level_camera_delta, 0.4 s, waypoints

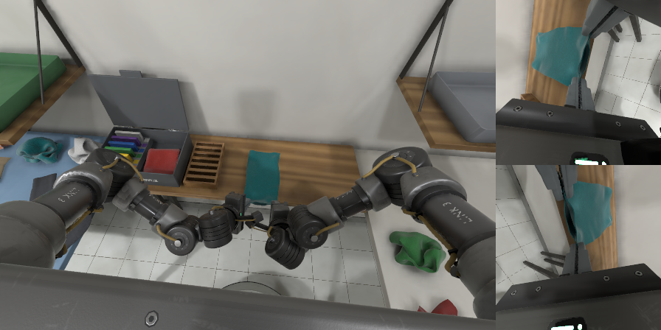R 88 661 307, 0 58 82, 6 -81 58, 3. L -4 660 316, 36 67 65, -7 72 -69, 3. Base. Head 6 55. Camera 679, 0 81 58, 100 0 0

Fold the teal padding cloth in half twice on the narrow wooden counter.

R501486513488500501498 L504486513491500500499 B500500500
